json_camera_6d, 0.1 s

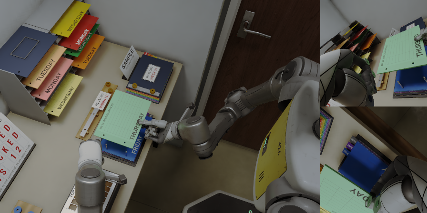R -72 65 1183, -95 -28 14, -3 54 84, 0, tips 18 44 133, 18 57 135, 7 48 68, -11 46 60. L -208 166 1046, -13 33 94, 18 94 -30, 0, tips 25 -67 94, 24 -59 110, 6 -43 69, -11 -41 63. Base. Camera 1128, 8 -57 -82
{"right": {"position": [-0.072, 0.065, 1.183], "rotation": [0.306, -0.795, 0.524, -0.035, 0.540, 0.841], "gripper": 0.000, "thumb": [0.018, 0.044, 0.133], "index": [0.018, 0.057, 0.135], "middle": [0.007, 0.048, 0.068], "ring": [-0.011, 0.046, 0.060]}, "left": {"position": [-0.208, 0.166, 1.046], "rotation": [0.975, -0.131, 0.177, 0.181, 0.935, -0.303], "gripper": 0.000, "thumb": [0.025, -0.067, 0.094], "index": [0.024, -0.059, 0.110], "middle": [0.006, -0.043, 0.069], "ring": [-0.011, -0.041, 0.063]}, "base": [0.000, 0.000, 0.000]}

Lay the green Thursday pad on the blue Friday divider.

{"right": {"position": [-0.066, 0.082, 1.199], "rotation": [0.314, -0.797, 0.516, -0.036, 0.533, 0.845], "gripper": 0.000, "thumb": [0.022, 0.084, 0.110], "index": [0.027, 0.016, 0.108], "middle": [0.007, 0.048, 0.068], "ring": [-0.011, 0.046, 0.060]}, "left": {"position": [-0.208, 0.166, 1.046], "rotation": [0.975, -0.132, 0.177, 0.182, 0.935, -0.304], "gripper": 0.000, "thumb": [0.024, -0.066, 0.104], "index": [0.023, -0.051, 0.075], "middle": [0.006, -0.043, 0.069], "ring": [-0.011, -0.041, 0.063]}, "base": [0.000, 0.000, 0.000]}
